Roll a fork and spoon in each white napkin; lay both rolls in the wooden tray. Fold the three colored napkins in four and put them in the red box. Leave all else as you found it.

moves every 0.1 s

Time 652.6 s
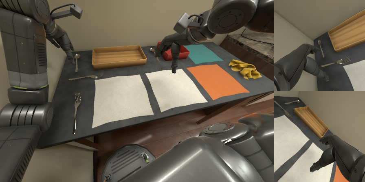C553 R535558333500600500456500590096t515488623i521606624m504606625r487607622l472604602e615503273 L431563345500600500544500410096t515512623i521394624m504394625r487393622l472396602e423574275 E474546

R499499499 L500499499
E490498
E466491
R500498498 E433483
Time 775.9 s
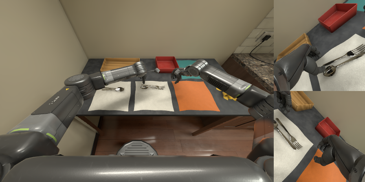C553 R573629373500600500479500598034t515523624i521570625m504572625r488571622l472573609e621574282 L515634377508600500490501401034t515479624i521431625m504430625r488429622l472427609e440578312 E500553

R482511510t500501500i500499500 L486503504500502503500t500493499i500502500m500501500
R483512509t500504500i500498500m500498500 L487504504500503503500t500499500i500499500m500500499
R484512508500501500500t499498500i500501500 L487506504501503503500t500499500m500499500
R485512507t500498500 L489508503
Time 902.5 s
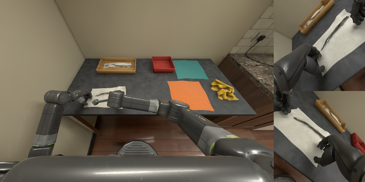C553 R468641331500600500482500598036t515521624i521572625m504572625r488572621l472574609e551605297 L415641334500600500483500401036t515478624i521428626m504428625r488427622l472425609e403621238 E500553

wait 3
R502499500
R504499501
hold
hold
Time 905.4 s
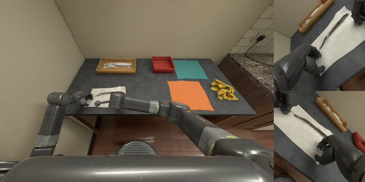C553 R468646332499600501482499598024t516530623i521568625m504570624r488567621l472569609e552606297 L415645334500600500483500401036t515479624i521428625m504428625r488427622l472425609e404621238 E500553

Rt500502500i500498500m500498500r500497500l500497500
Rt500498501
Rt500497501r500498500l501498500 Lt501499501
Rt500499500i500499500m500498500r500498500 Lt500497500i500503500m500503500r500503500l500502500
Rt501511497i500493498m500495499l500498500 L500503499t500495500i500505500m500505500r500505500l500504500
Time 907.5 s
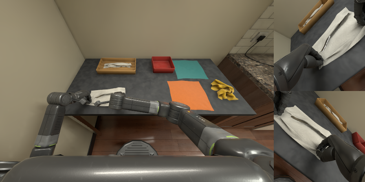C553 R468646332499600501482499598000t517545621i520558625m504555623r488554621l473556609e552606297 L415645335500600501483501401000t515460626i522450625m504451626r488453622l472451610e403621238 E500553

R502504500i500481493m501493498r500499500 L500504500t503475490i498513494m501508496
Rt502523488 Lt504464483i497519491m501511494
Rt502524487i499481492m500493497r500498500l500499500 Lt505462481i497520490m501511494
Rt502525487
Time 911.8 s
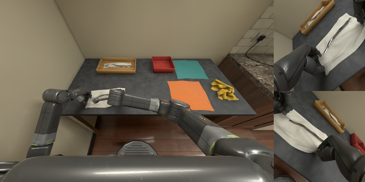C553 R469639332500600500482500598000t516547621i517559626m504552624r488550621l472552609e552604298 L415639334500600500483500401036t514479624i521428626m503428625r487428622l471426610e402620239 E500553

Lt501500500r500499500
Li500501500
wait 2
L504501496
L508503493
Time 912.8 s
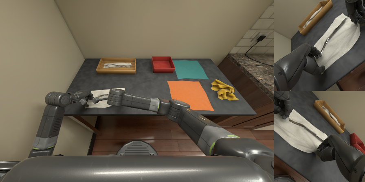C553 R469639332500600500482500598000t516547621i517559626m504552624r488550621l472552609e552604298 L418641331500600500483500401038t515480624i521427626m504427625r487426622l473424609e403621236 E500553

hold
hold
hold
L501502499
L501505499
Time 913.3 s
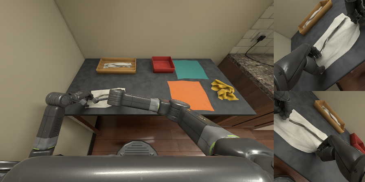C553 R469639332500600500482500598000t516547621i517559626m504552624r488550621l472552609e552604298 L418642331500600500483500401038t515480624i521427626m504427625r487426622l473424609e404621236 E500553

L501508499
L501507500
L501504500
L501501500
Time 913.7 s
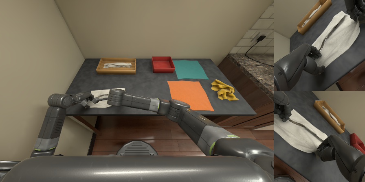C553 R469639332500600500482500598000t516547621i517559626m504552624r488550621l472552609e552604298 L418645331500600500483500401038t515480624i521427626m504427625r487426622l473424609e404622235 E500553

hold
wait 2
L501500500
L501502500
L501503499
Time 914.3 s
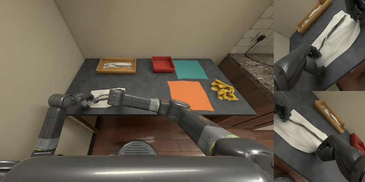C553 R469639332500600500482500598000t516547621i517559626m504552624r488550621l472552609e552604298 L418645331500600500483500401038t515480624i521428625m504427625r487426622l473424609e404622235 E500553

L501503499
L501503499
hold
hold
Lt500500501i499499500
Lm501500500
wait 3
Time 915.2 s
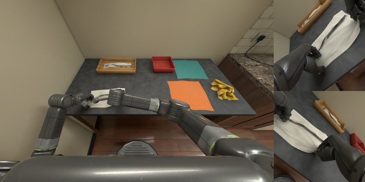C553 R469639332500600500482500598000t516547621i517559626m504552624r488550621l472552609e551604298 L418645331500600500483500401037t515479625i520427625m505427625r487426622l473424609e404622235 E500553

Lm499500500
Lt500494500i501505500m499505500r500506500l500506500
hold
Li500505500m500505500r500506500l500505500
L501502500t501493499i500505500m500505500r500506500l500505500
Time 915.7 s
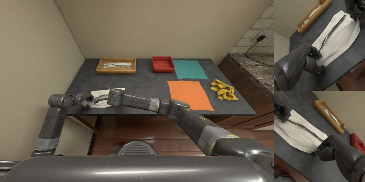C553 R469639333500600500482500598000t516547621i517559626m504552624r488550621l472552609e551604298 L418645331500600500483500401029t514476625i521432625m504432625r487433622l472431609e404622235 E500553

Li500505500m500505500r500506500l500505500
Lt500494500i500505500m500505500r500506500l500505500
Lt500496500i500505500m500505500r500506500l500505500
L500502499t500496500i500505500m500505500r500506500l500504500
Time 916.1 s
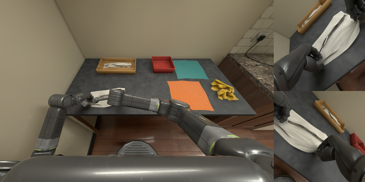C553 R469639332500600500482500598000t516547621i517559626m504552624r488550621l472552609e551604298 L418645331500600500483500401016t515469624i521438626m504439625r487441622l472437609e404622235 E500553

L500503499t500495500i500506500m500505500r500506500l500504500
Li500506500m500505500r500506500l500504500
Lt500495500i500506500m500505500r500506500l500504500
Lt500495500i500506500m500505500r500506499l500505500
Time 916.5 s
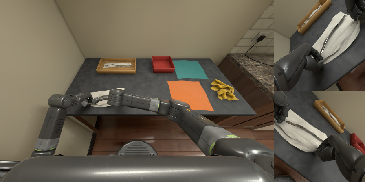C553 R469639332500600500482500598000t516547621i517559626m504552624r488550621l472552609e551604298 L418645331500600500483500401004t515464625i521445626m504445625r487449622l472442609e404622235 E500553

Lt500495500i500506500m500505500r500505499l500505500
L501502499t500495500i500507499m500505500l500505500
Lt500494500i500507498m500506500l501505500
L501503499l501505500
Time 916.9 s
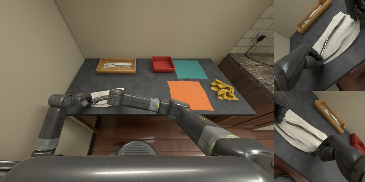C553 R469639332500600500482500598000t516547621i517559626m504552624r488550621l472552609e551604298 L418645331500600500483500401000t515461626i522448626m503450626r487453621l472449609e404622235 E500553

Lt501484494i498511496m501505497
Lt503471487i497518492m501508495
L500503499t505461480i496523489m501511494
Lt505462480i497523489
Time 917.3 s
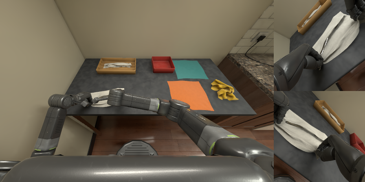C553 R469639332500600500482500598000t516547621i517559626m504552624r488550621l472552609e551604298 L418645331500600500483500401000t515460625i522449626m502452625r487453621l473452609e404622235 E500553

hold
Lt505462480
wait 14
R501498501 L500499500
R501496502499500500500 L500497501
R501495502 L500495502499500501500
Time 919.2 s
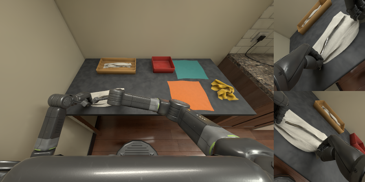C553 R469639333500600500482500598000t516547621i517559626m504552624r488550621l472552609e551604298 L418645331500600500483500401000t515460625i522448626m502453625r487453621l473452609e404622235 E500553

R501495502499500500500 L501493502
R502495502499500500500 L501491502499500500500
R502495503 L501491502499500500500
R501494503499500500500 L500490502499500500500
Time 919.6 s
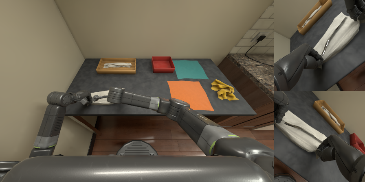C553 R469637333500600499482501598000t516547621i517559626m504552624r488550621l472552609e551603299 L418642332500600498483498401000t515459625i522448626m502453625r487453621l473452609e403621237 E500553

R501494504499500500500 L500490503499500500500
R501493504499500500500e500491506 L500490504499500500500
R501493505498500500500e501488509 L501490504498500500500
R501493506e501487510 L501490505
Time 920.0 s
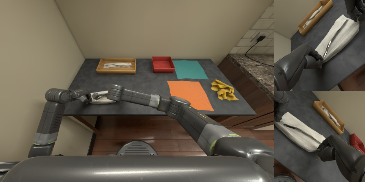C553 R469635335500600497482503598000t516547621i517559626m504552624r488550621l472552609e551600301 L418639333500600497483497401000t515459625i522448626m502453625r487453621l473452609e402620241 E500553

R502494506498500500500e500489508 L501491505498500500500
R501493507498500500500e499491506 L501491506498500500500
R501493507498500500500e498492505 L501491506498500500500
R501493508498500500500e498491506 L500492506498500500500
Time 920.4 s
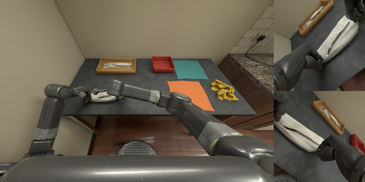C553 R469633338500600494482506598000t516547621i517559626m504552624r488550621l472552609e551597303 L418636335500600494483494402000t515459625i522448626m502453625r487453621l473452609e401619246 E500553

R501493508498500500500e499489507 L500492506498500500500
R501494507e500489507 L501493506
R501495507499500500500e500488507 L501493506499500500500
R501495507499500500500e500488507 L501494506498500500500
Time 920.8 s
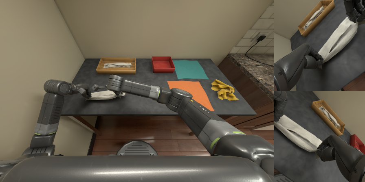C553 R469631341500600492482508598000t516547621i517559626m504553624r488550621l472552609e551592306 L418633338500600492483492402000t515459625i522448626m502453625r487453621l473452609e401618250 E500553

R501495507498500501500e500488506 L501494506
R501495507e500489506 L501495505
R501496506499500500500e500489505 L501495504499500501500
R501497503 L501497502
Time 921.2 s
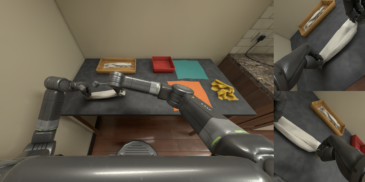C553 R469629344500599490482510598000t516547621i517559626m504553624r488550621l472552609e551588308 L418632340500599490483490402000t515459625i522448626m502453625r487453621l473452609e401617254 E500553

hold
hold
hold
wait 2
R501499498
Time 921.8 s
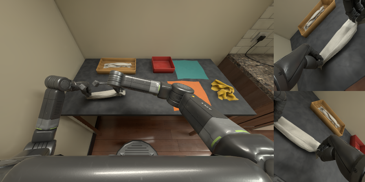C553 R469629344500599490482510598000t516547621i517559626m504553624r488550621l472552609e551587309 L418632340500599489483489402000t515459625i522448626m502453625r487453621l473452609e401616254 E500553

hold
hold
hold
R501497506499500500500 L500497504499499500500
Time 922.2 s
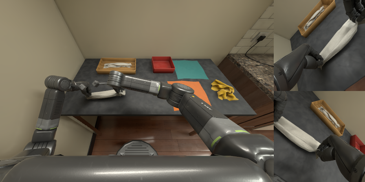C553 R469629344500599490482510598000t516547621i517559626m504553624r488550621l472552609e551587309 L418632340500599489483489402000t515459625i522448626m502453625r487453621l473452609e401616254 E500553

R501495512498499500500e498489505 L500495509
R500494517498499501500e498481509 L500494513498498500500
R500496519498499501500e497477510 L500495515497498500500
R500497522497499500500e495477508 L500496517497498500500
